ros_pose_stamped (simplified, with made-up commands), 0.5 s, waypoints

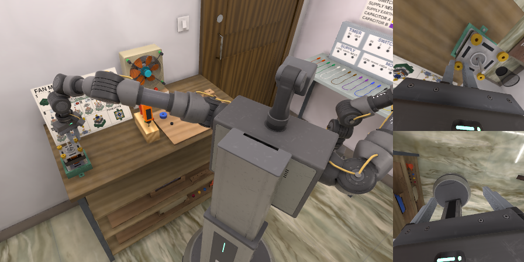R 342 -180 914, 0 0 -100, 0 -100 0, 110. L -240 778 953, 0 1 -100, -100 2 0, 20. Base. Camera -587 -133 1762, 61 42 -67, 58 -81 2
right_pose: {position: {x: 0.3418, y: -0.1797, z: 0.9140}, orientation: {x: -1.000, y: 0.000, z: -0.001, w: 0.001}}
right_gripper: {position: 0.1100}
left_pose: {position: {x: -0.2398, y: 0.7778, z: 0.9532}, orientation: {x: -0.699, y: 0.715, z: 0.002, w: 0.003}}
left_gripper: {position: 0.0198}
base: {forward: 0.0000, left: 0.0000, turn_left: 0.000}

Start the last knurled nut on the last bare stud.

right_pose: {position: {x: 0.3417, y: -0.1798, z: 0.9139}, orientation: {x: -1.000, y: 0.000, z: -0.001, w: 0.001}}
left_pose: {position: {x: -0.2399, y: 0.7778, z: 0.9496}, orientation: {x: -0.699, y: 0.715, z: 0.003, w: 0.004}}
left_gripper: {position: 0.0096}
base: {forward: 0.0001, left: -0.0001, turn_left: 0.000}
